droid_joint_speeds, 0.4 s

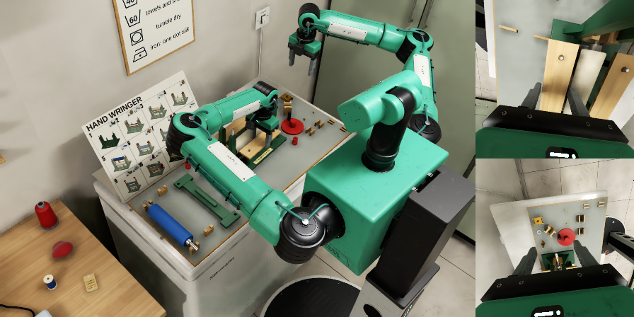R joints 102 56 -89 95 -83 99 -58, 605 -360 241, 1 0 -100, -99 -12 -1, 76. L joints 99 6 -105 92 -81 75 1, 529 -85 100, 1 0 -100, 99 12 1, 55. Torso joints 628. Camera -268 775 1267, 49 -46 -74, -67 -74 2

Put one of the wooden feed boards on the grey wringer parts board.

[0.00, 0.00, 0.00, 0.00, 0.00, 0.00, 0.00, 0.31, -0.01, 0.00, 0.00, -0.01, 0.00, 0.00, 0.00, 0.86, 0.000]
